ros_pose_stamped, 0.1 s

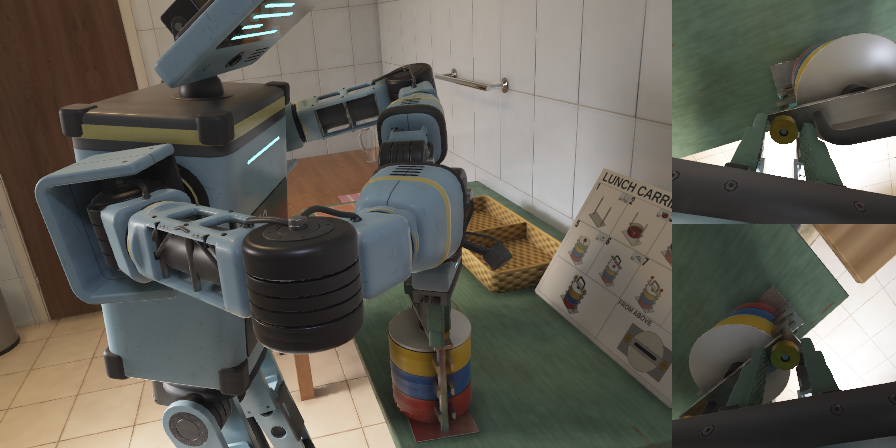R 377 -158 1044, -1 -1 -100, -19 -98 1, 36. L 332 -10 1047, 2 1 -100, -19 -98 -1, 35. Base. Camera 397 -837 1482, -21 91 -36, 98 18 -11
right_pose: {position: {x: 0.3769, y: -0.1578, z: 1.0435}, orientation: {x: 0.995, y: -0.096, z: -0.006, w: 0.005}}
right_gripper: {position: 0.0355}
left_pose: {position: {x: 0.3321, y: -0.0098, z: 1.0471}, orientation: {x: -0.995, y: 0.097, z: -0.007, w: 0.005}}
left_gripper: {position: 0.0355}
base: {forward: 0.0000, left: 0.0000, turn_left: 0.000}

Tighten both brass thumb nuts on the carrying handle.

right_pose: {position: {x: 0.3768, y: -0.1579, z: 1.0436}, orientation: {x: 0.994, y: -0.113, z: -0.007, w: 0.005}}
right_gripper: {position: 0.0225}
left_pose: {position: {x: 0.3321, y: -0.0098, z: 1.0471}, orientation: {x: -0.993, y: 0.115, z: -0.007, w: 0.005}}
left_gripper: {position: 0.0225}
base: {forward: 0.0000, left: -0.0001, turn_left: 0.000}
